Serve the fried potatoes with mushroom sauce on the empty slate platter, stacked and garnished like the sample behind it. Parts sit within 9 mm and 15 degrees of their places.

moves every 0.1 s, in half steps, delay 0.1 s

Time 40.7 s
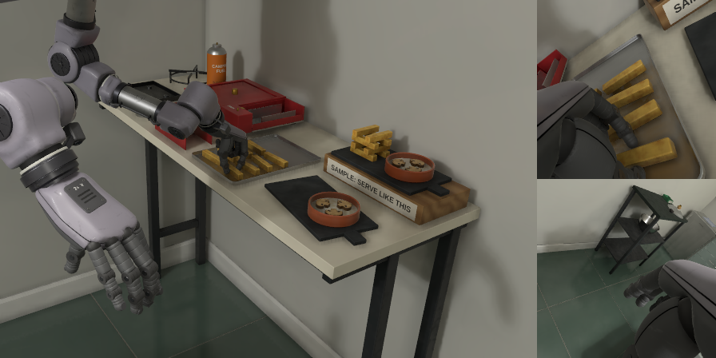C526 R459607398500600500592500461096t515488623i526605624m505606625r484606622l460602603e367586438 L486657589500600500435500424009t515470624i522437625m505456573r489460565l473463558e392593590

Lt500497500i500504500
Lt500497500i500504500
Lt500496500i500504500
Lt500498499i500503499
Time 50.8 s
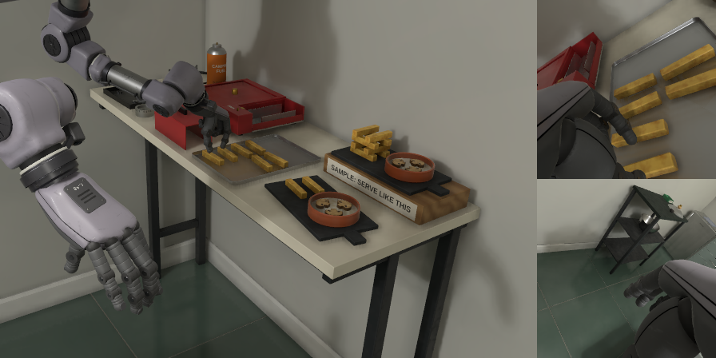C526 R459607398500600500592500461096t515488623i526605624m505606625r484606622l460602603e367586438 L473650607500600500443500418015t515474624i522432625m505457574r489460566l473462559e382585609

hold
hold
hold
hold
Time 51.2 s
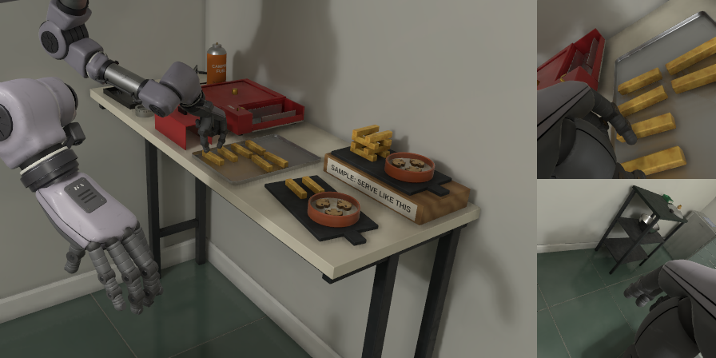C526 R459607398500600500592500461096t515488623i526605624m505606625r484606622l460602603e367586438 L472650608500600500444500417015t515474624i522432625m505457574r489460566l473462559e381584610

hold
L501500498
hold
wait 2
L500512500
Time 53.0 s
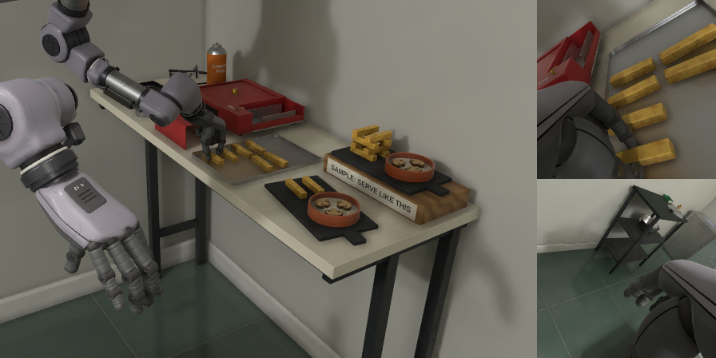C526 R459607398500600500592500461096t515488623i526605624m505606625r484606622l460602603e367586438 L472656607500600500444500417003t514466624i522441626m505456573r489460564l473462558e382586607

L512450492500510500500m500500497r500500497l500500498
L542448471500534500500m500500497r500500497l500500498
L576456445500560500500t502494499m500500497l500500498
L593466432500574500500m500500497r500499498l500499498
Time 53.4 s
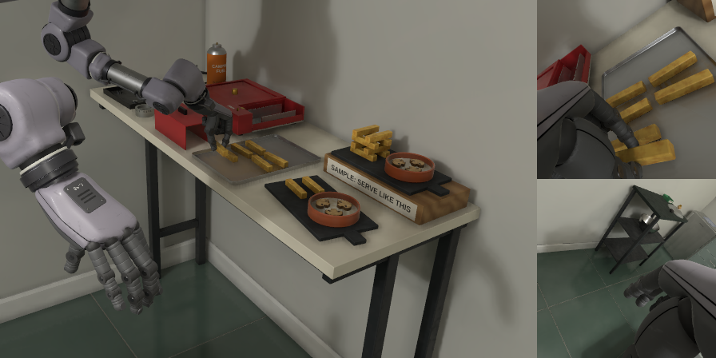C526 R459607398500600500592500461096t515488623i526605624m505606625r484606622l460602603e367586438 L478647603500600500430500428002t514466624i522441626m505456569r489460561l473462556e382586609

L596474430500578500500
L595482431500580500500
L593488432498578499500
L595494431498578499500
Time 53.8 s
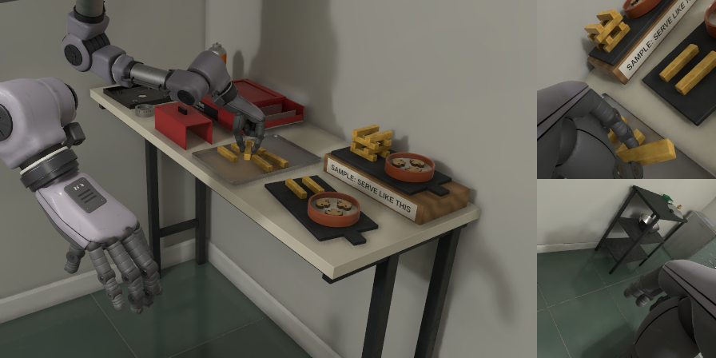C526 R459607398500600500592500461096t515488623i526605624m505606625r484606622l460602603e367586438 L499642588500600501402500478003t515466625i522441626m505456566r488459559l473461554e395590607

L595498431498576499500
L593504431498576499500
L593510432499578502500
L592516434499576502500
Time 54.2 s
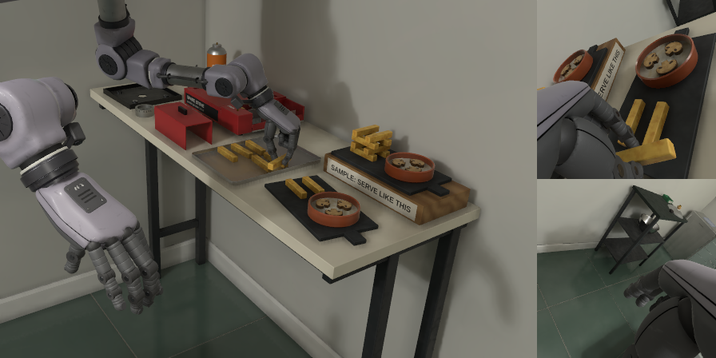C526 R459607398500600500592500461096t515488623i526605624m505606625r484606622l460602603e367586438 L518643573500600501406500534003t515466625i522441626m505456566r488459559l473461554e415594605

L587520439498570499500
L559528459498548499500
L528536478497524501500
L509534491497510501500
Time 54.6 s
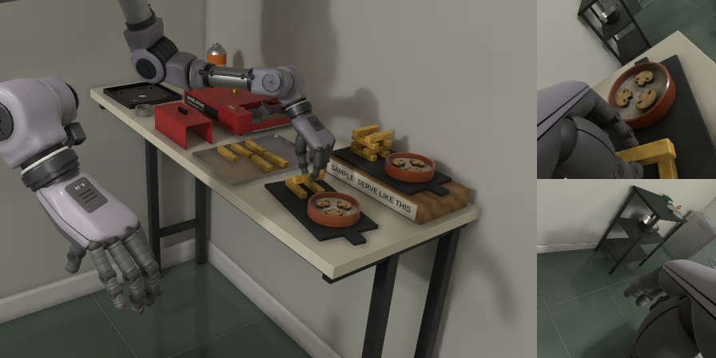C526 R460607398500600500592500461096t515488623i526605624m505606625r484606622l460602603e367586438 L534647562500600501429500571003t515466625i522441626m505456566r488459559l473461554e438592598

L503518497
L500506500500500500500
hold
hold
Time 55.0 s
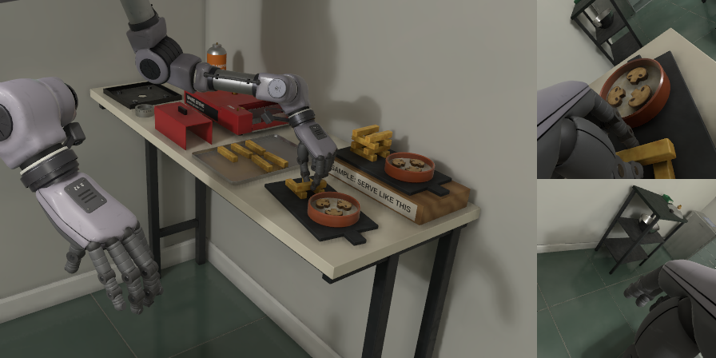C526 R459607398500600500592500461096t515488623i526605624m505606625r484606622l460602603e367586438 L535651561500600500431500572003t515466625i522441626m505456566r488459559l473461554e441592595

hold
Lt502495498i500505498
Lt501498500i500502500
Lt500501500i500499500
hold
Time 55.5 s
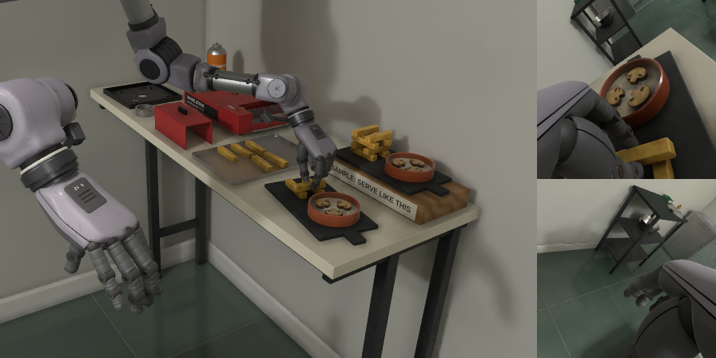C526 R459607398500600500592500461096t515488623i526605624m505606625r484606622l460602603e367586438 L534651561500600500431500572003t515466625i522440626m505456566r488459559l473461554e441592596

Lt500501500i500499500
L500498500t500501500i500499500
L500492500t500503500i500497500
L499482502500498500500t500506500i500495500m500500502r500501502l500500502
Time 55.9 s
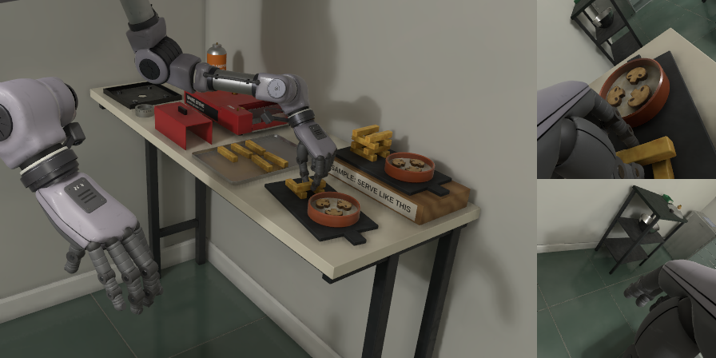C526 R459607398500600500592500461096t515488623i526605624m505606625r484606622l460602603e367586438 L534651561500600500431500572006t515468625i522439626m505456566r488459559l473461554e441592596

L494464508500492500500t500506500i500494500m500500505r500501504l500501503
L483450518500484500500i500496499m500500506r500501505l500501504
L455462545500460500500m500500505r500500504
L425478571500434500500r500500503l500500502
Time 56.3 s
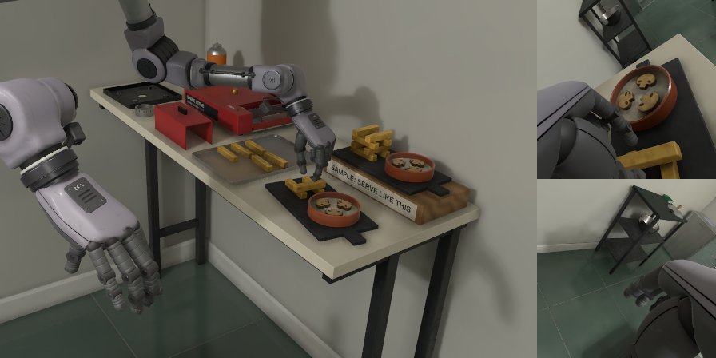C526 R459607398500600500592500461096t515488623i526605624m505606625r484606622l460602603e367586438 L533644563500600500427500568014t515474625i522433626m505456571r489460563l473462557e438592599

L411492584500422500500
L410498586500418500500m500500501l500500501
L412504587500418500500
L412510587500420500500
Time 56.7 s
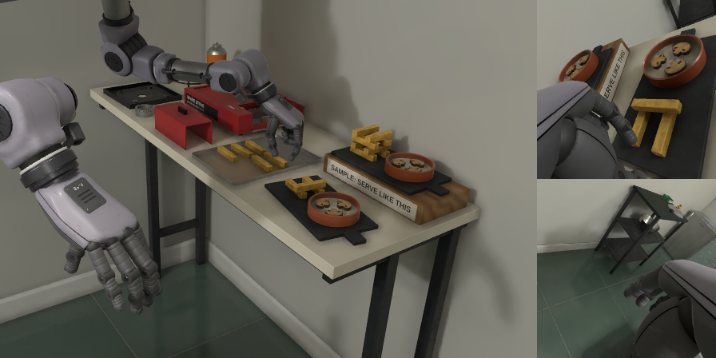C526 R459607398500600500592500461096t515488623i526605624m505606625r484606622l460602603e367586438 L516640580500600500402500521015t514475625i522432625m505456574r489460566l473462559e415592611

L410518591502418501500
L412524587502420501500
L412530587502418501500
L414532586502422501500
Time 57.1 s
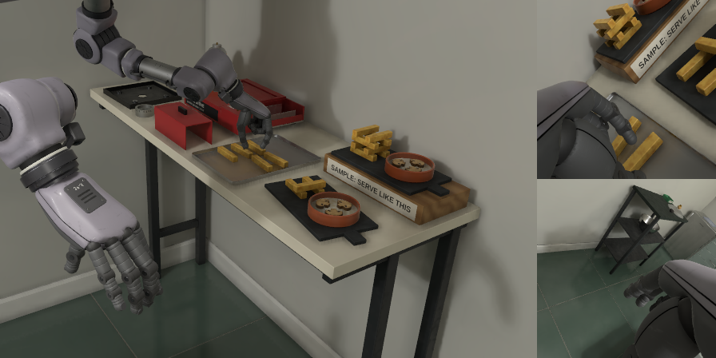C526 R459607398500600500592500461096t515488623i526605624m505606625r484606622l460602603e367586438 L497643599500600499407500463015t514475625i522432625m505456574r489460566l473462559e397587617

L432530568502438501500
L451528550502454501500
L475518526502476501500
L491508509502492501500
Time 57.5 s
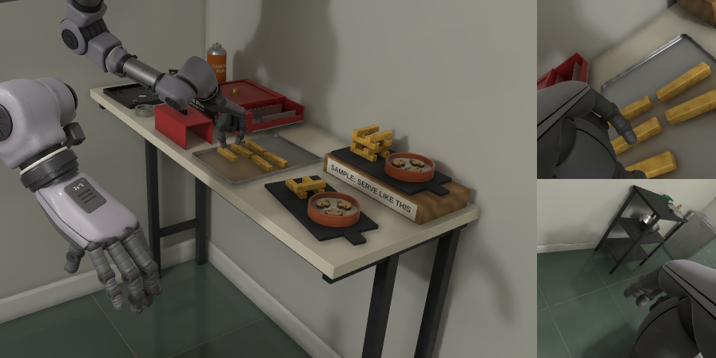C526 R459607398500600500592500461096t515488623i526605624m505606625r484606622l460602603e367586438 L482649613500600500434500425015t515475625i522432625m505456574r489460566l473462559e390583620

hold
hold
L501514498
L501526498t501498499i500501500
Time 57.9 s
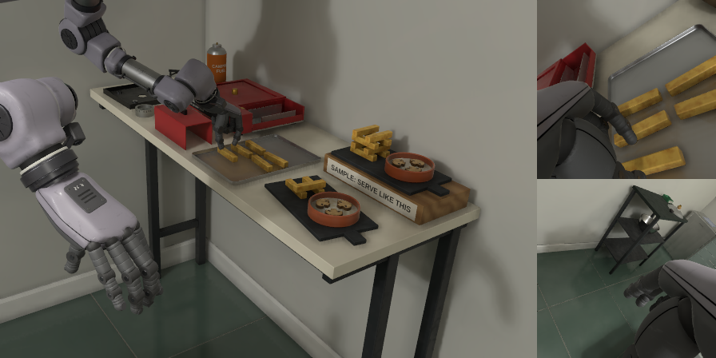C526 R459607398500600500592500461096t515488623i526605624m505606625r484606622l460602603e367586438 L481650614500600500437500422015t515475625i522432625m505456574r489460566l473462559e389583620

L501530498500502500500t501497499i500501500
L500524500t501493498i500504499m500500498r500500499l500500499
L500514500t500500501i500500501m500500501r500500501l500500501
Lt500498501i500503501m500500501l500500501
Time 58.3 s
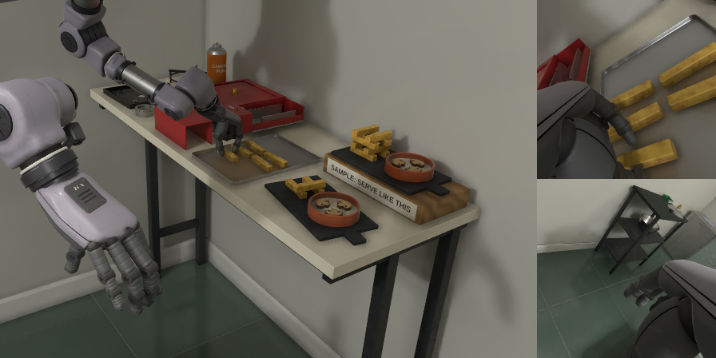C526 R459607398500600500592500461096t515488623i526605624m505606625r484606622l460602603e367586438 L481656614500600500436500423011t515471624i522434625m505456574r489460566l473462559e390585618

L500500500t499498501i499505501m500500501r500500501
Lt500495500i500507500
Lt500495500i500507500l500500499
Lt500497499i499505499r500500499
